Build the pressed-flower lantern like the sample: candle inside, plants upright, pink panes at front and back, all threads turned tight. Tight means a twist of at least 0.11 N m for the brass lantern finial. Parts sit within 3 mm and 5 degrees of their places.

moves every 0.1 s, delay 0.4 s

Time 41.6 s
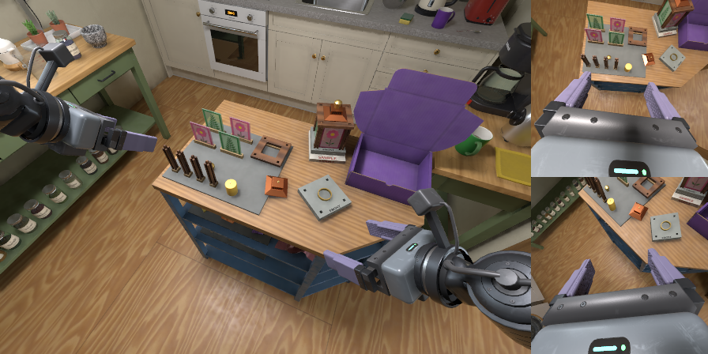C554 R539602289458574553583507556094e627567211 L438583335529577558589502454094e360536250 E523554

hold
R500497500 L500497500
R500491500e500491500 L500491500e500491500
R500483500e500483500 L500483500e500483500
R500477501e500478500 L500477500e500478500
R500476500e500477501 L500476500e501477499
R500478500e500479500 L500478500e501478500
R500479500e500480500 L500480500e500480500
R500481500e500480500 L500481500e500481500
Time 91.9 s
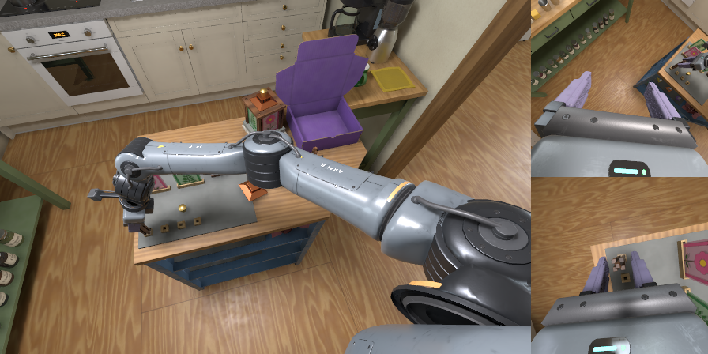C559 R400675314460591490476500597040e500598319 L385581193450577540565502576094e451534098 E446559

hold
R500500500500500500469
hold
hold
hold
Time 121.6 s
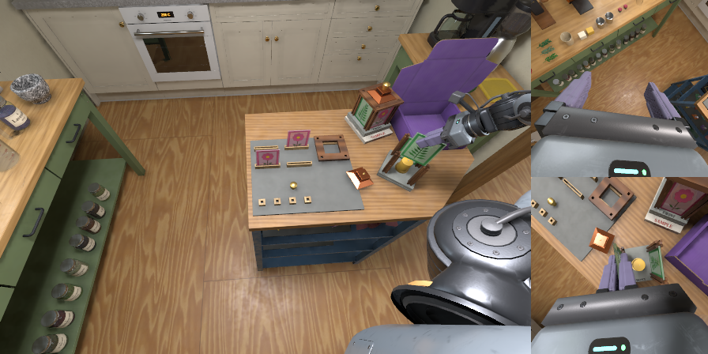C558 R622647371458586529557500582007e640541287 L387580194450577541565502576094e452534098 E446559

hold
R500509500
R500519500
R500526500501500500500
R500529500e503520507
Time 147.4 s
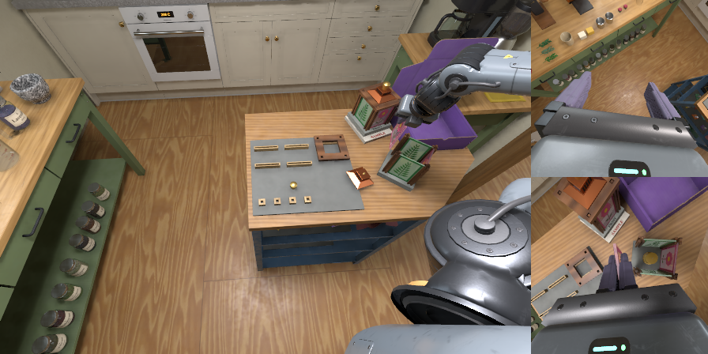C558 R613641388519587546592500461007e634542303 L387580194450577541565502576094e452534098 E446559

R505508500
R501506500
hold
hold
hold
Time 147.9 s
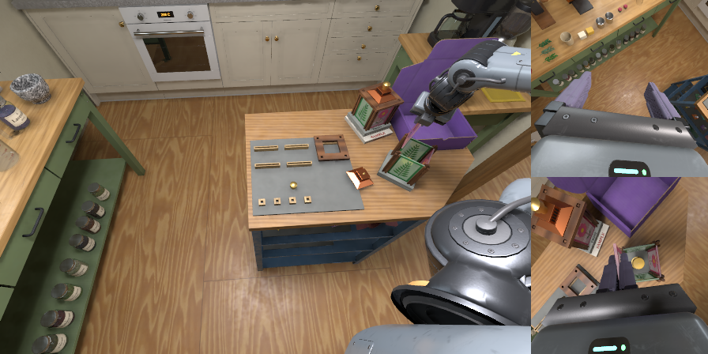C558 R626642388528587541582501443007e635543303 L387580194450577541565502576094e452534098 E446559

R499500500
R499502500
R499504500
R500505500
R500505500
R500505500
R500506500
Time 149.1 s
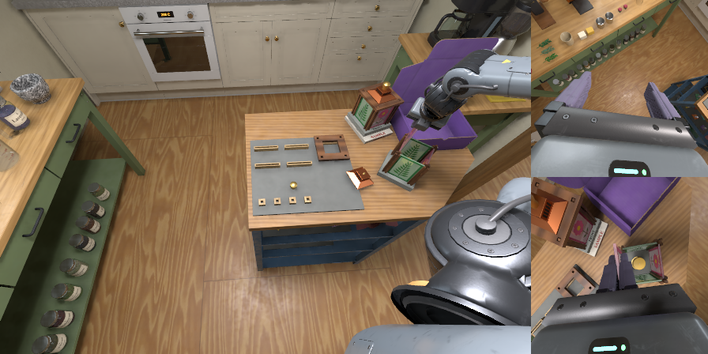C558 R625647388528587541582500443007e634544305 L387580194450577541565502576094e452534098 E446559

R499500500
hold
hold
R500509500
R500519500
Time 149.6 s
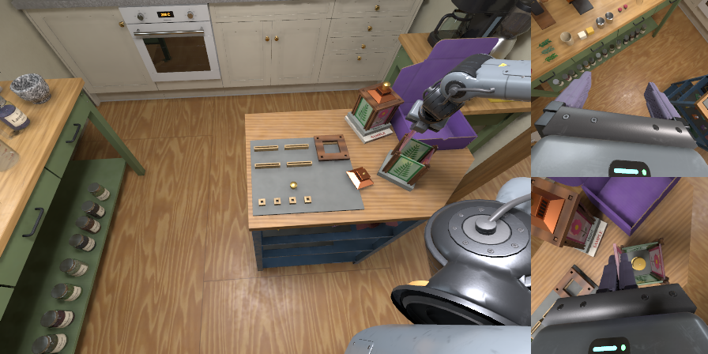C558 R626649388528587541582500443007e634545305 L387580194450577541565502576094e452534098 E446559

R500526500
R500528500
R500528500499500500500
R500527500e496513511
R500525500
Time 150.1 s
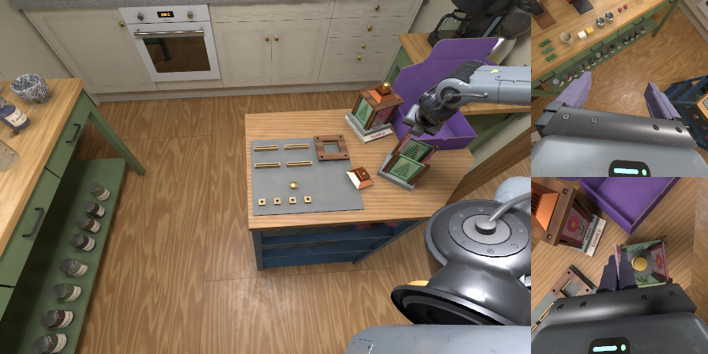C558 R626654388528587541582500443007e633546307 L387580194450577541565502576094e452534098 E446559

R500522500
R499517500
R500512500
R501508500
R500506500
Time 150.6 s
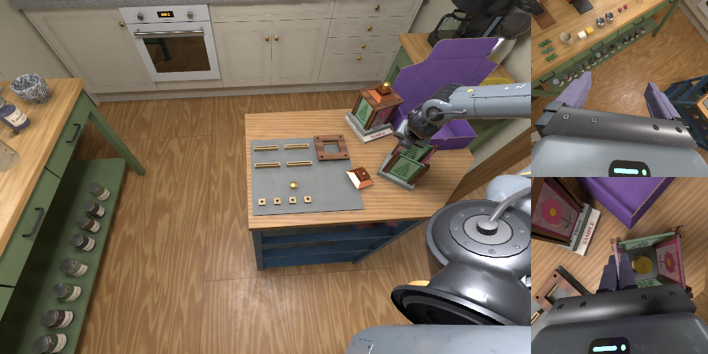C558 R626669389528587540582500443007e630553314 L387580194450577541565502576094e452534098 E446559

hold
hold
hold
hold
R500501500500500500519
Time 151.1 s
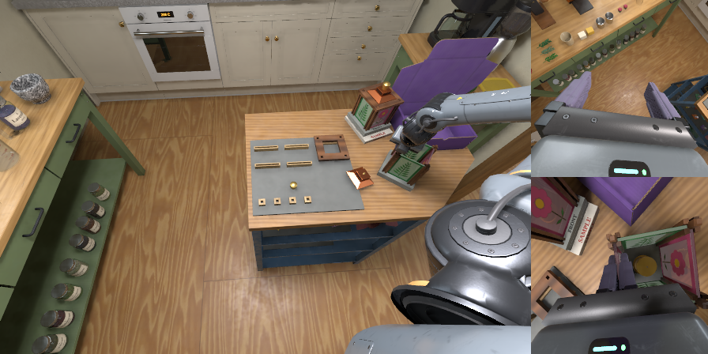C558 R625675388528587540582500443007e628556318 L387580194450577541565502576094e452534098 E446559

hold
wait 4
R500498500
R498492497
R496485493
R493478489
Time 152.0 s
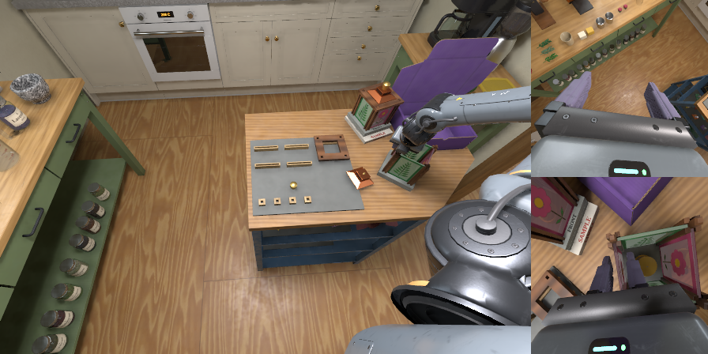C558 R626675388528587540582500443026e628556318 L387580194450577541565502576094e452534098 E446559

R490473488500499500500e510488482
R488475495500497500500
R486481504500495500524
R481489513500492500500
R476497518500488500500
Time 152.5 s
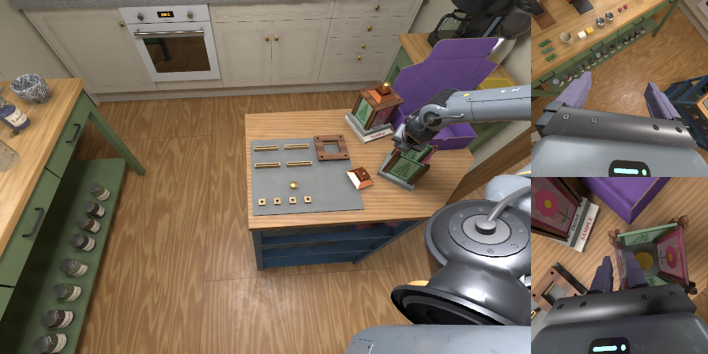C558 R624669386528587540582500443026e630552314 L387580194450577541565502576094e452534098 E446559

R471505520501485500500
R468511519501483500500
R467516516501483500500
R465519512501483500500e491513515
R464523508501483500500e490516516
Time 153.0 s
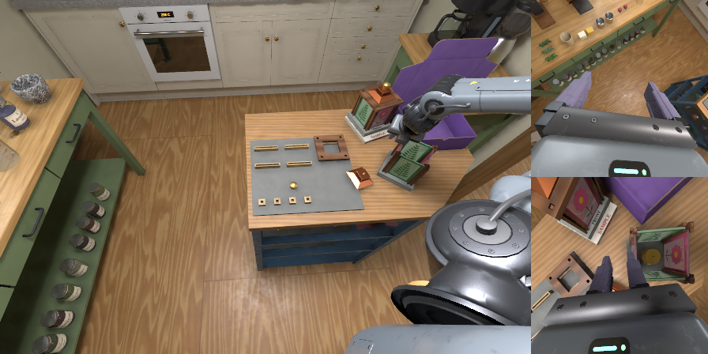C558 R614660389522587544589500454034e631550312 L387580194450577541565502576094e452534098 E446559

R463525506501483500500
R464526503501484500500
R468525501501487500500
R479521501500492500500
R489514503500496500500
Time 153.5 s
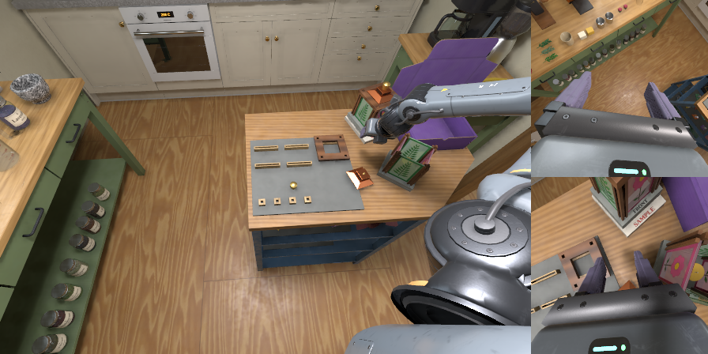C558 R595670397507586550599500485050e626556321 L387580194450577541565502576094e452534098 E446559

R496507502
hold
hold
hold
R500507505
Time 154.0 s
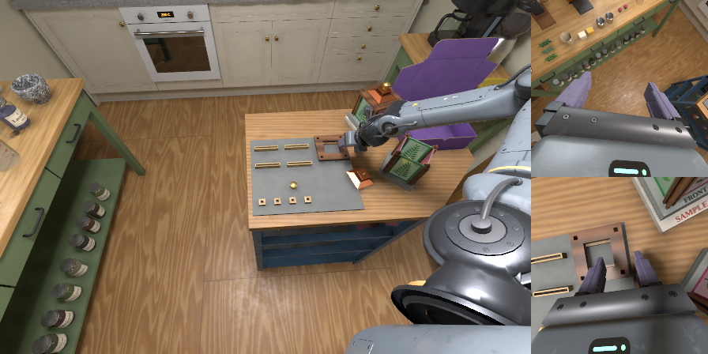C558 R581682398497586551600500506050e619564329 L387580194450577541565502576094e452534098 E446559

R500515509
R499520511
R499521512
R499518511
R500513508
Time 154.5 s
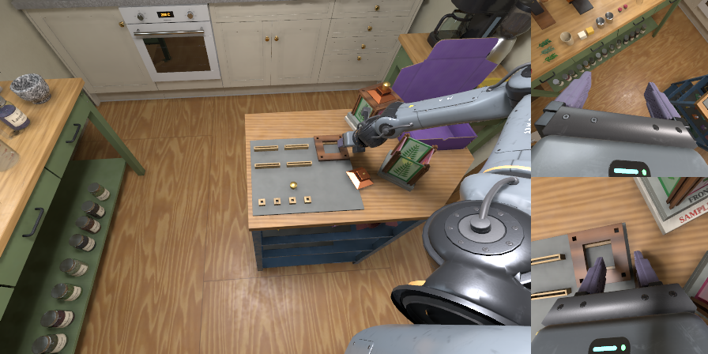C558 R581685400497586551600500506050e618565330 L387580194450577541565502576094e452534098 E446559

R500507504
hold
hold
R500500500500500500466
hold
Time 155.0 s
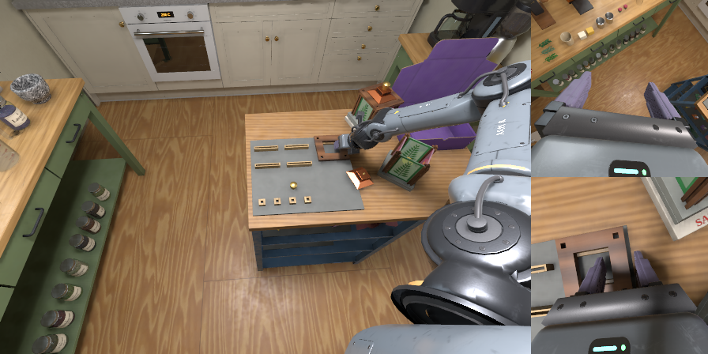C558 R581694405497586551600500506050e611572335 L387580194450577541565502576094e452534098 E446559

hold
hold
hold
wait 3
R500498500
R500491500
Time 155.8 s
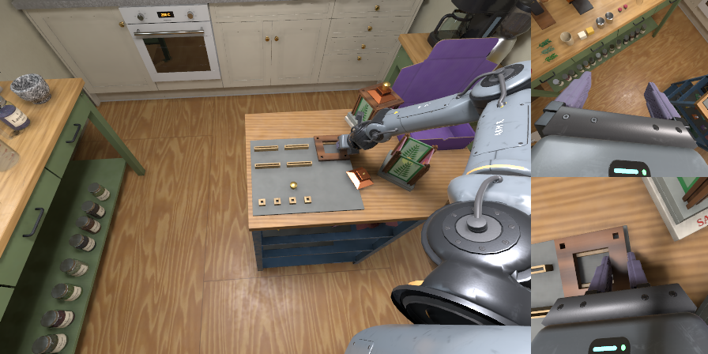C558 R581694405497586551600500506029e611572335 L387580194450577541565502576094e452534098 E446559

R502482500
R510472496500502500500
R517464492500505500500
R524462488500507500500e525476477
R528462486500509501500e526477473
R532464483500510501500
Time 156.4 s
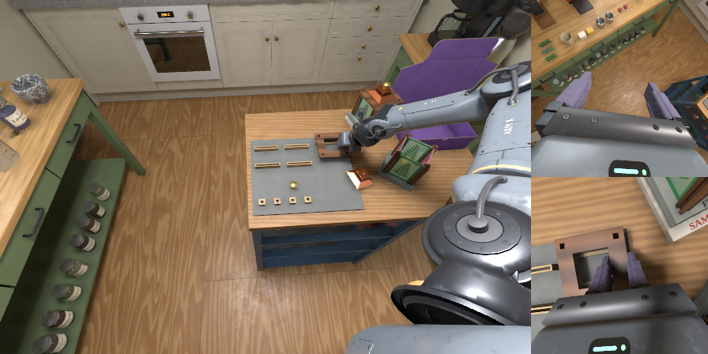C558 R581689405497586551600500506029e613570334 L387580194450577541565502576094e452534098 E446559

R535467482500510500500
R537471481499511500500
R539473480500512500500
R541477479500513500500e514483471
R542482478500513500500e513486471
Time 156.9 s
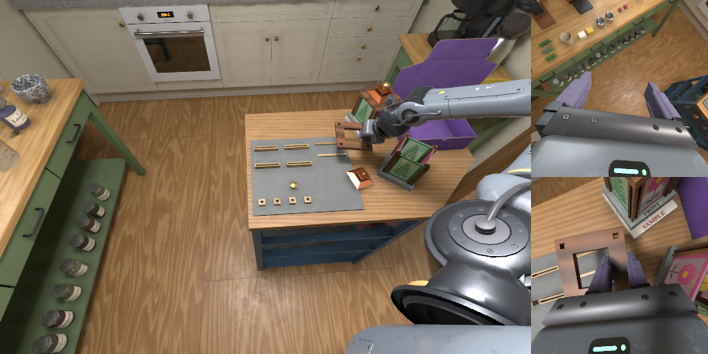C558 R596668397505586551599500490029e626557321 L387581194450577541565502576094e452534098 E446559

R544487477500514500500e510486473
R546491476500514500500e508488475
R545496476500514500500e506491479
R543502477500514500500e505495483
R536508481500511500500e504500490
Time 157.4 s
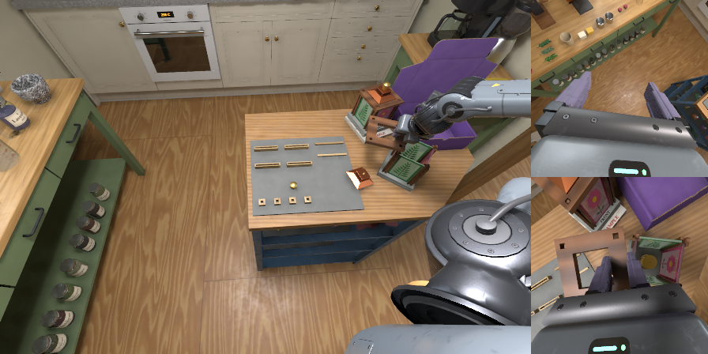C558 R619655385517586548594500466029e634545304 L387580194450577541565502576094e452534098 E446559

R525513487500507500500e503504496
R513513493
R504510498500501500500
R501505500
R500502500
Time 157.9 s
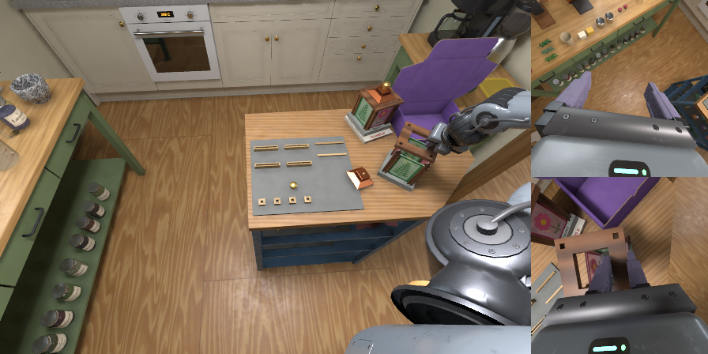C558 R641656373528586543583500445029e638541294 L387580194450577541565502576094e452534098 E446559

hold
hold
hold
R499501500
R499503500
R499504500
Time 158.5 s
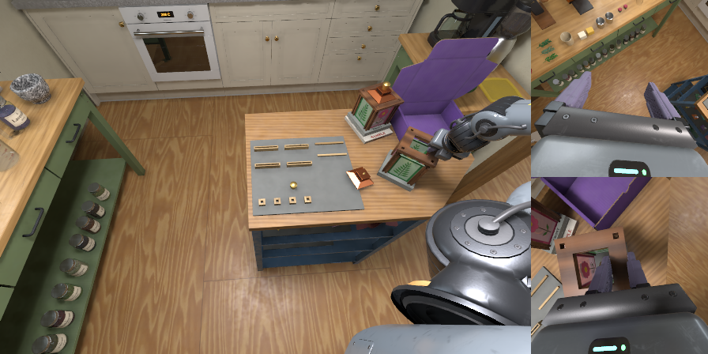C558 R644660372529586542582500443029e638543295 L387580194450577541565502576094e452534098 E446559

R500504501
R500504500
R500504500
R500505500
R500504500
R500504500
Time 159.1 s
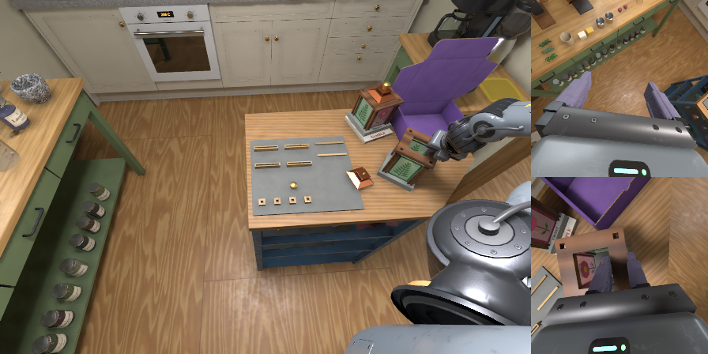C558 R643661372529586542582500443029e638544296 L387580194450577541565502576094e452534098 E446559

R500504500
hold
R500500500
hold
R500500500
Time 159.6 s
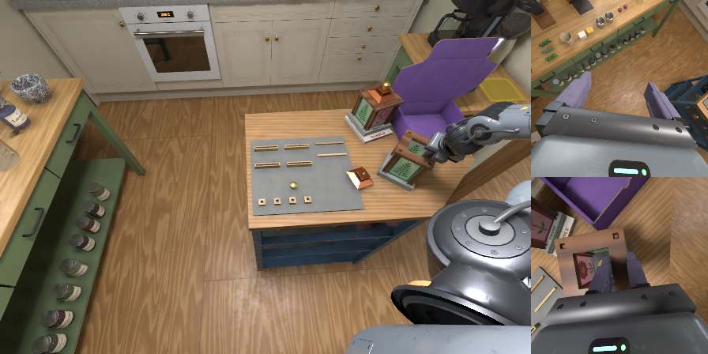C558 R643664372529586542582500443029e638545297 L387580194450577541565502576094e452534098 E446559

hold
hold
hold
R500500500500500500517
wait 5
R499498499
R497491495
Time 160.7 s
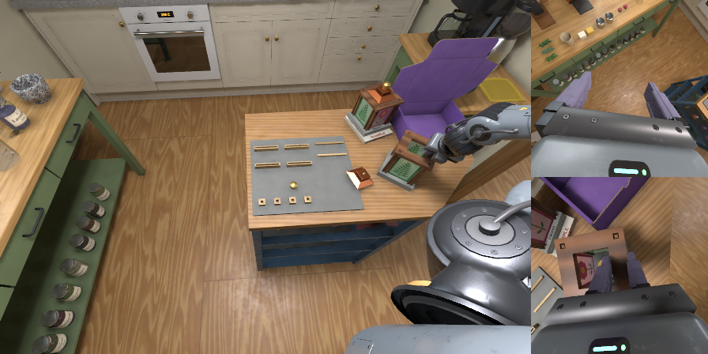C558 R643664372529586542582500443033e638545297 L387580194450577541565502576094e452534098 E446559

R494484492
R490480491500501500500
R482482490499503501514
R470489492499508502500
R460498495499512502500
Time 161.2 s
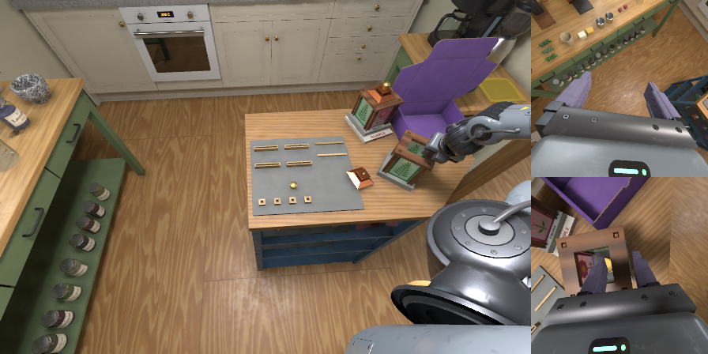C558 R643662371529586542582500443046e638544296 L387580194450577541565502576094e452534098 E446559

R453506497498514503500e493516530
R451512497498516503500e489524539
R451516498499516503500
R451520498499516504500
R454524498499515504500
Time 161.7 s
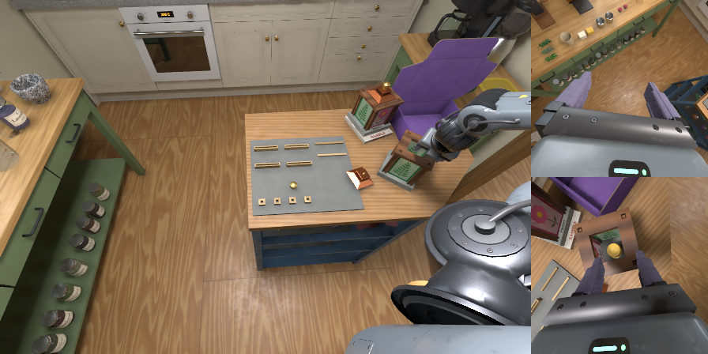C558 R629655367531587538576501434060e637541296 L387580194450577541565502576094e452534098 E446559

R456526499499514503500
R461528500500513503500
R470528501500511502500
R484523501500507501500
R493515501500503501500
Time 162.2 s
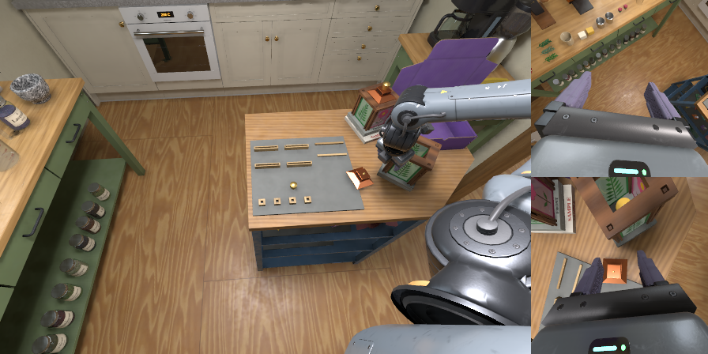C558 R603665366534590526553504415060e627555319 L387580194450577541565502576094e452534098 E446559

R499507501
hold
hold
R503508502
R506516503
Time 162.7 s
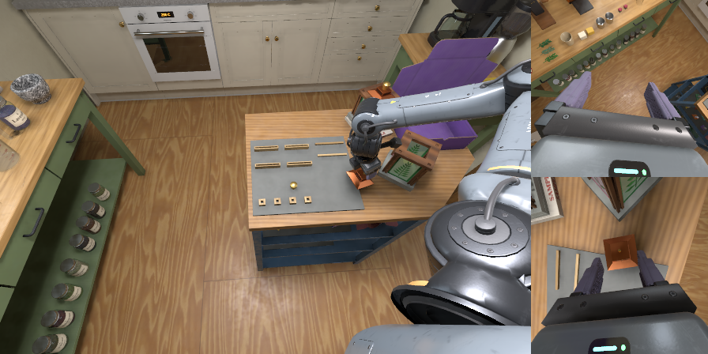C558 R589678366535591520538505408060e616566332 L387580194450577541565502576094e452534098 E446559

R509521504
R510522504500500501500
R507519504
R506514503
R503507502
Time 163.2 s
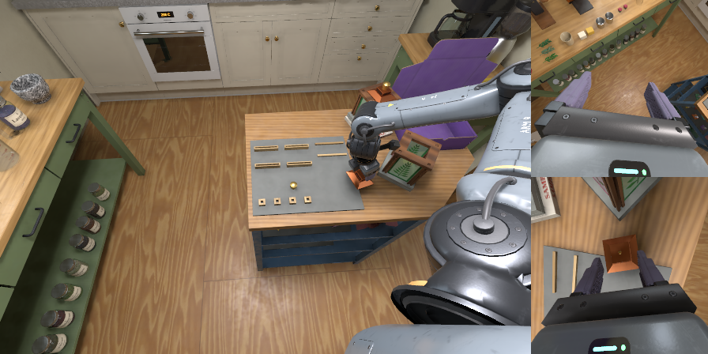C558 R590682367535591520538506408060e615567333 L387580194450577541565502576094e452534098 E446559

hold
R500500500
R500500500500500500469
hold
hold
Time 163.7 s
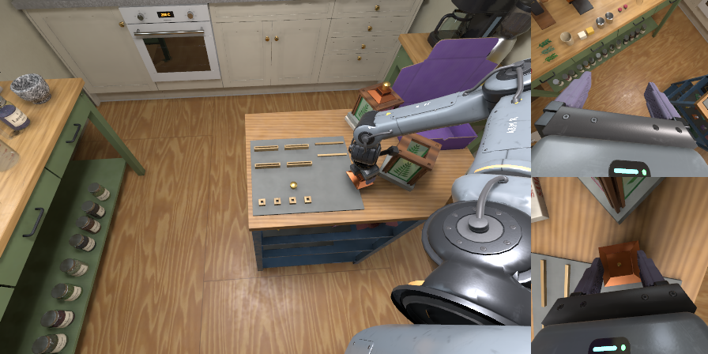C558 R594691369534592520538506408060e613569334 L387580194450577541565502576094e452534098 E446559

hold
hold
hold
R500498500
R500491500
R500480500
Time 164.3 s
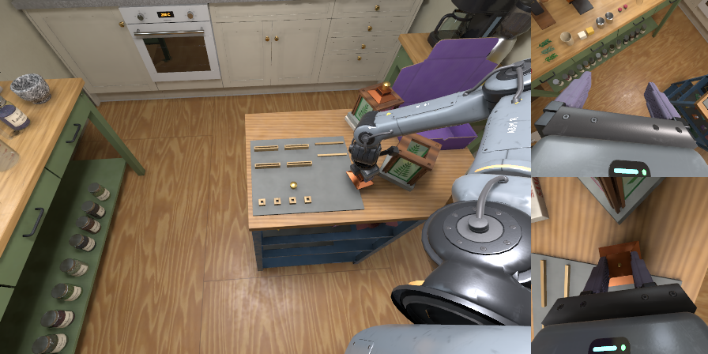C558 R594691369534592520538506408039e613569334 L387580194450577541565502576094e452534098 E446559

R501467501
R503456502e519482483
R506450502500498499500e522484479
R510448502500496499500e521482477
R517451504500494498500
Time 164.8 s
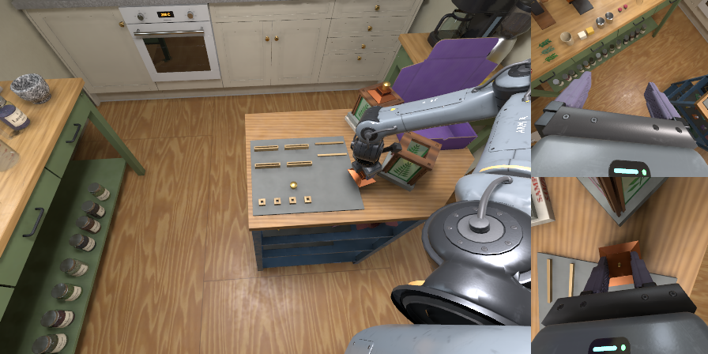C558 R594685369534592520538506408039e615567333 L387580194450577541565502576094e452534098 E446559

R524455506500491497500e517473474
R530466508501487496500e515472473
R535478509501485495500
R539489510502484495500
R541497511502483495500
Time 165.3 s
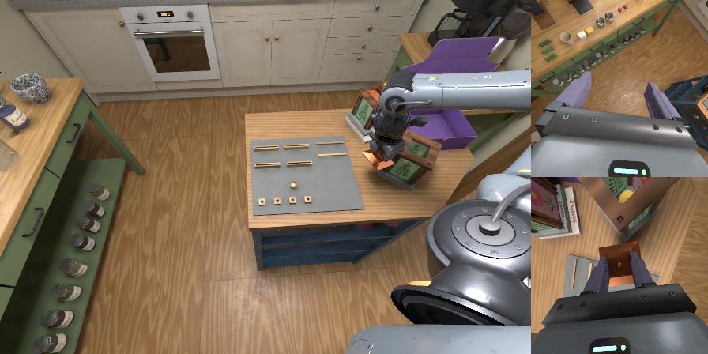C558 R600657370535591523545505411039e626556321 L387580194450577541565502576094e452534098 E446559

R540501511502482495500
R538502510503483495500
R532503508503487496500
R523505506502490498500e505500488
R512507503
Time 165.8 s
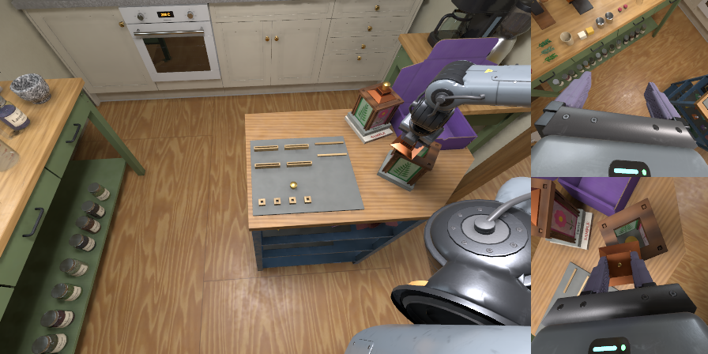C558 R621649376534587535570502429039e633544306 L387580194450577541565502576094e452534098 E446559

R504509501
R500506501
R500502500500500499500
hold
hold
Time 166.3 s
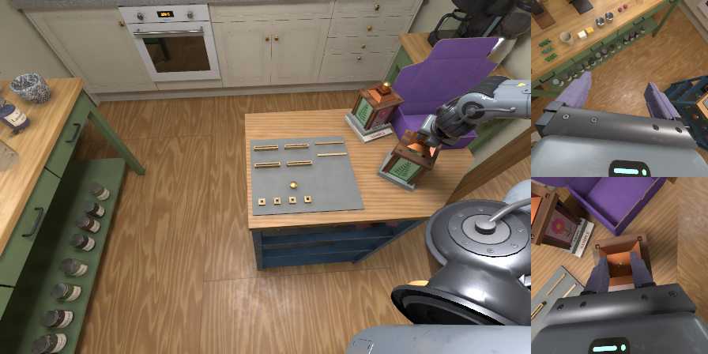C558 R634652379531584544582500443039e636541298 L387580194450577541565502576094e452534098 E446559

R499500500
R499502500
R499504500
R500504500
R500504500
R500504500
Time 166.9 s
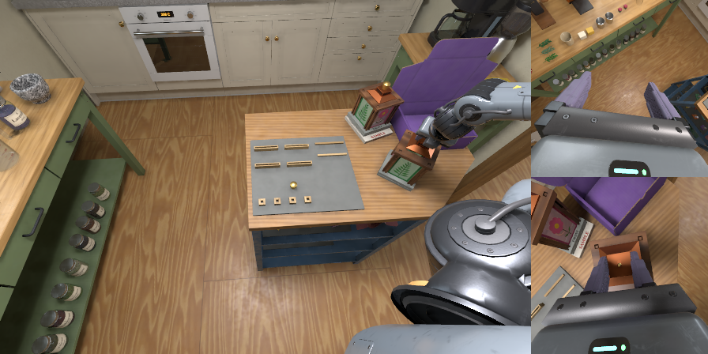C558 R634653379531584544582500443039e636542299 L387580194450577541565502576094e452534098 E446559

R500504500
R500504500
R500504500
hold
R500500500500500500500
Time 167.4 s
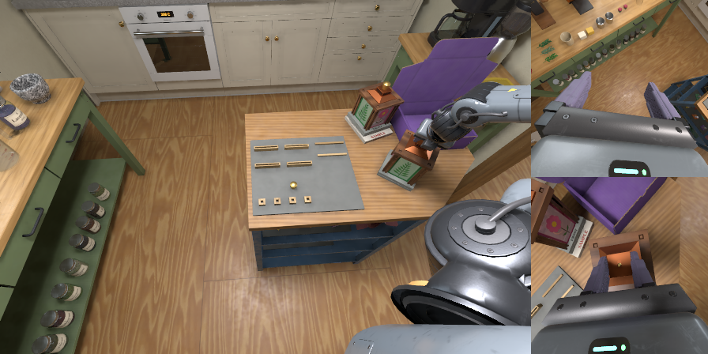C558 R633656379531584544582500443039e636543300 L387580194450577541565502576094e452534098 E446559

hold
hold
hold
hold
hold
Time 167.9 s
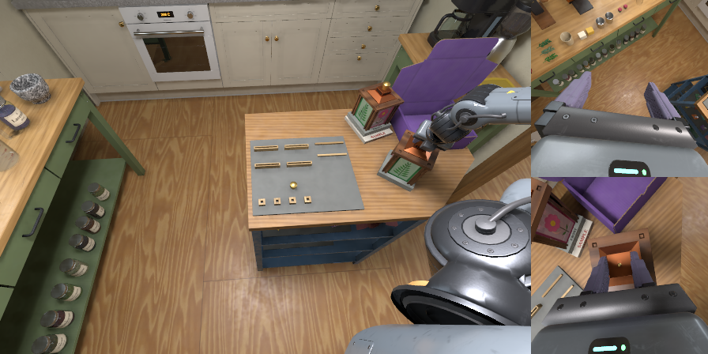C558 R633657379531584544582500443039e636544301 L387580194450577541565502576094e452534098 E446559

R500500500500500500517
hold
hold
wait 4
R498496497
R495488493
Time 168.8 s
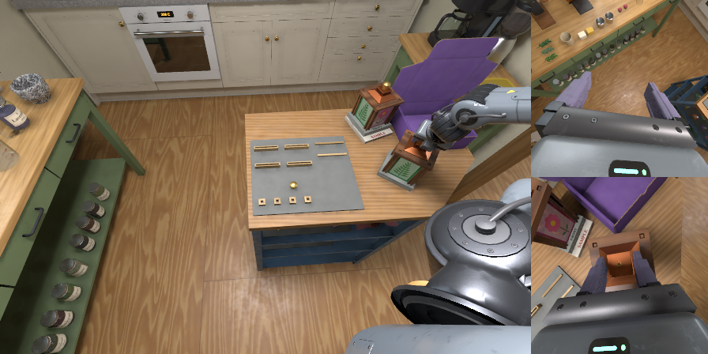C558 R633657379531584544582500443047e636544301 L387580194450577541565502576094e452534098 E446559

R492484491
R488483490500499500490
R478490490498497501500
R465499490495495502500
R455507492494492503500
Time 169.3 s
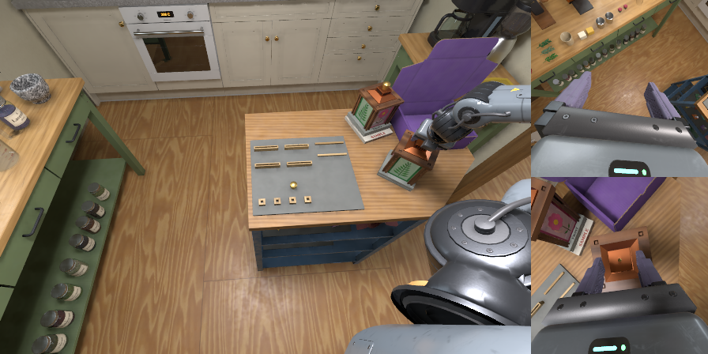C558 R632653377531584545582500443056e636542299 L387580194450577541565502576094e452534098 E446559

R450511492493491504500e496510517
R448513492492490504500e495514520
R447514493492490504500
R448515493492490504500
R448516492492490503500
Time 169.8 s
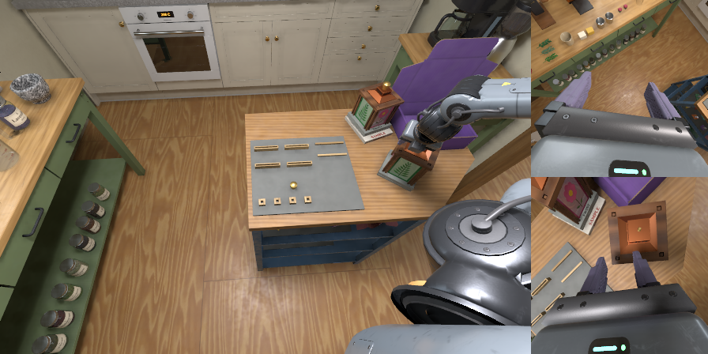C558 R614652372523588541587499451046e635540300 L387580194450577541565502576094e452534098 E446559

R448516492492490503500
R448516492492490503500
R450516493492490502500
R450516493492491502500
R449516492492491502500
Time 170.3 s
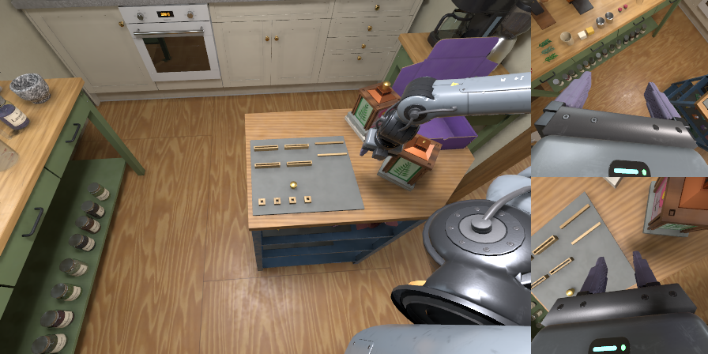C558 R588659368511594532595499467046e629548314 L387580194450577541565502576094e452533098 E446559

R450516492492490501500
R450517493492490501500
R450518493492490501500
R453519493492491500500
R458519493493492500500
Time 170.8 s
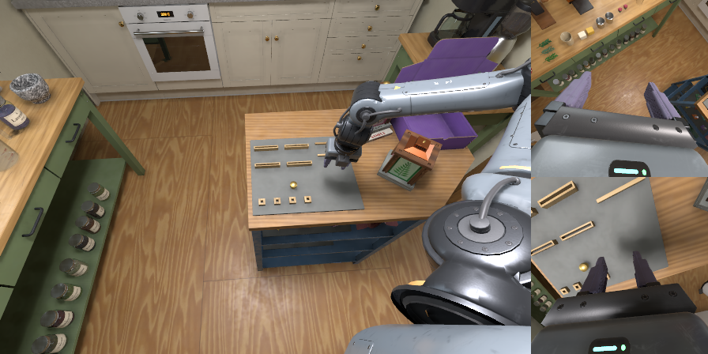C558 R557669363502599516599500487046e617561330 L387580194450577541565502576094e452533098 E446559

R468518495495494500500e469519512
R481515497497496500500
R491509499
R499505499
hold
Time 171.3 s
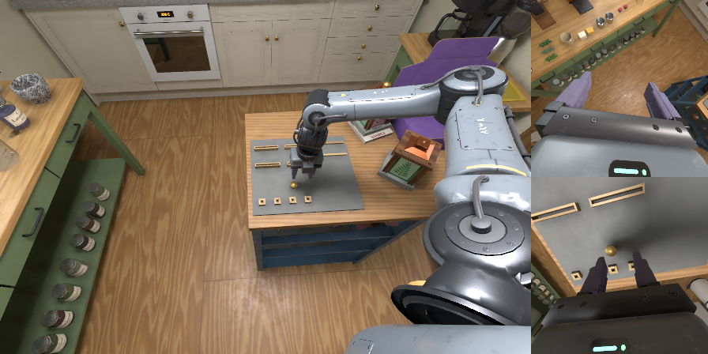C558 R531679359500600502600500505046e598578342 L387580194450577541565502576094e452533098 E446559

hold
R500501500
R500507500
R500515501
R500520501
R500522500
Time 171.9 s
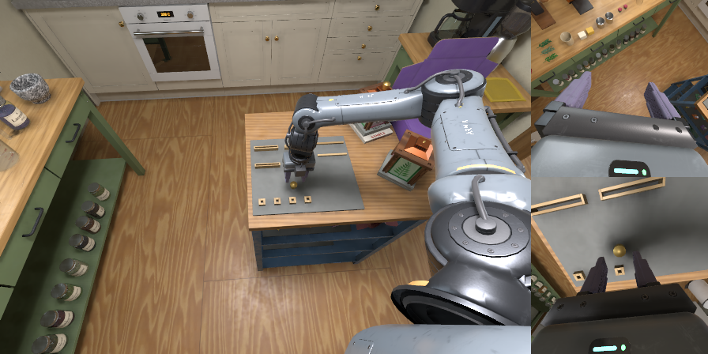C558 R528683359500600500600500507046e592581344 L387580194450577541565502576094e452533098 E446559

R500519500
R500514500
R501508500
hold
hold
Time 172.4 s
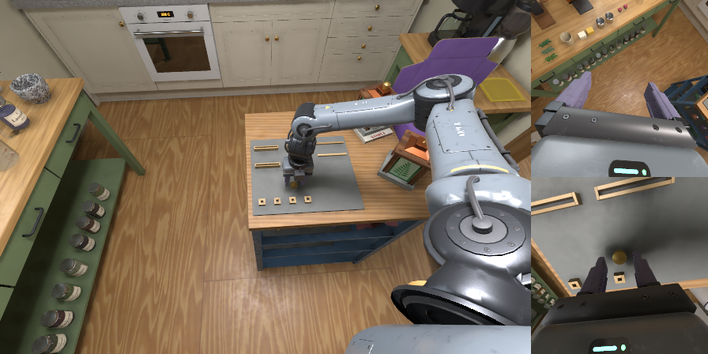C558 R528691359500600500600500507046e590585344 L387580194450577541565502576094e452533098 E446559

R499499500500500500471
hold
hold
hold
hold
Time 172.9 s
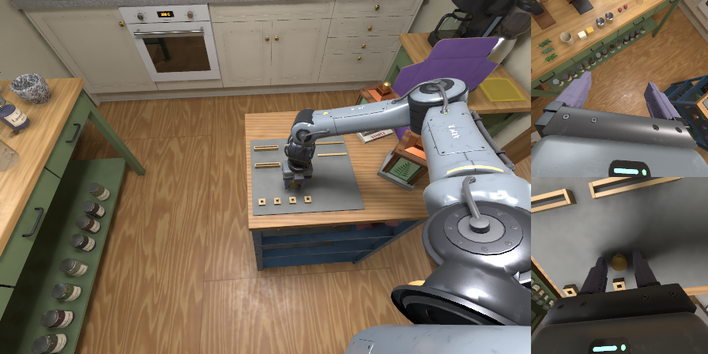C558 R528695359500600500600500507046e589587344 L387580194450577541565502576094e452533098 E446559

hold
R500499500
R502492501
R507483502
R520477504
R533475506
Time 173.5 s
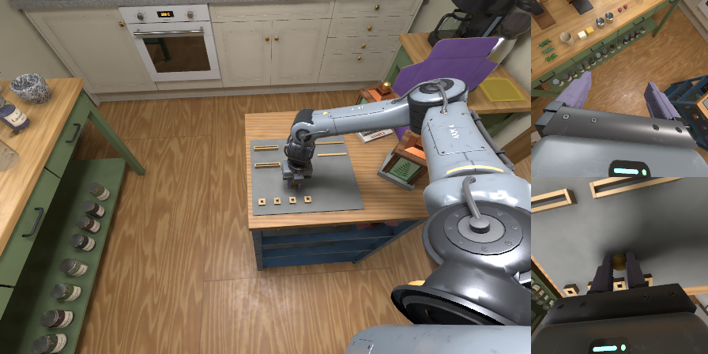C558 R528695359500600500600500507026e589587344 L387580194450577541565502576094e452533098 E446559

R542475508
R547475508
R549476508
R549477509
R548477509
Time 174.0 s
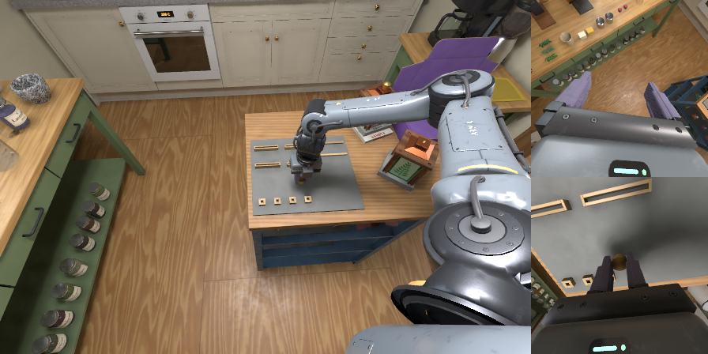C558 R536685361500600500600500507026e597579342 L387580194450577541565502576094e452534098 E446559

R549477509
R549478509
R550478509e521479476
R550478509
R549479509
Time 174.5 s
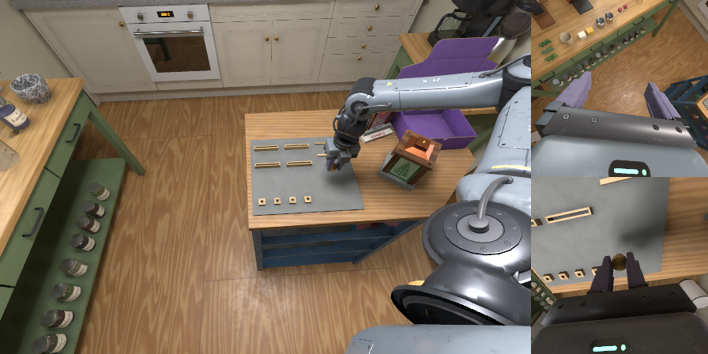C558 R563672365500600500600500507026e615563332 L387580194450577541565502576094e452534098 E446559

R549479509
R550479509
R550480509
R550481509
R550482509e504492490
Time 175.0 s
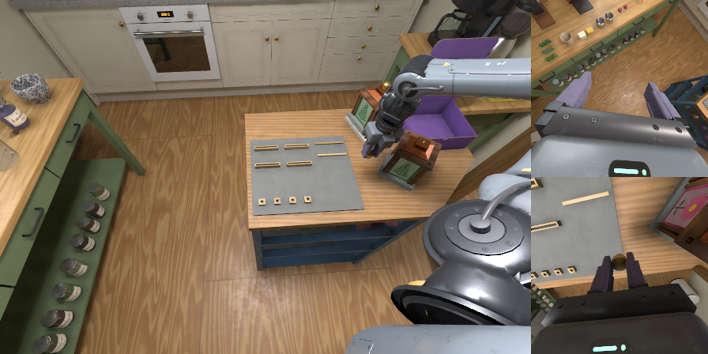C558 R590660370500600500600500507026e626551319 L387580194450577541565502576094e452534098 E446559

R549484509e502495494
R542490508e500497499
R532496506500500499500
R517504503
R506509501
